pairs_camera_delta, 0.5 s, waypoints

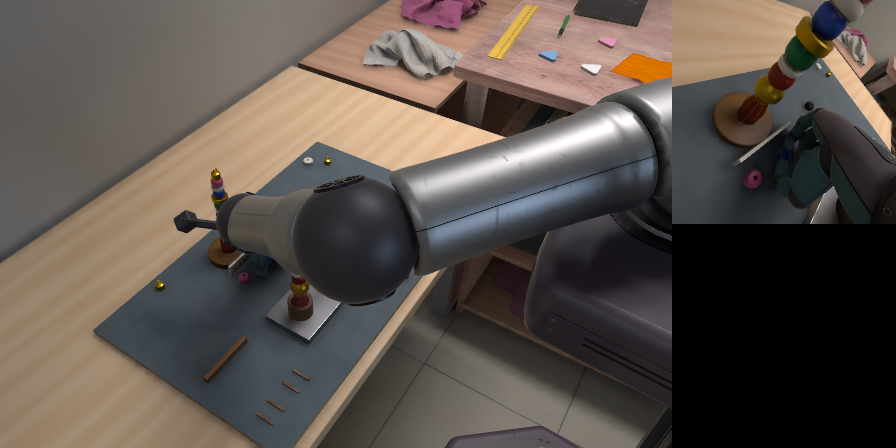R -115 71 1016, 1 73 68, 16 -67 72, 5, tips 18 32 106, 18 61 107, 6 44 71, -10 40 63, -21 39 57. Base. Camera 1512, -1 -73 -68

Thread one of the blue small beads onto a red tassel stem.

position x=+14 y=-56 z=-58 rotation rx=-0.1 ry=-0.5 rz=-0.3 grip=-5 thumb thumb_x=+0 thumb_y=+5 thumb_z=-2 index index_x=+1 index_y=-6 index_z=-2 middle middle_x=+0 middle_y=+0 middle_z=-4 ring ring_x=+0 ring_y=+0 ring_z=-5 little little_x=+0 little_y=+1 little_z=-4 | base forward=+0 left=+1 turn_left=+0.0
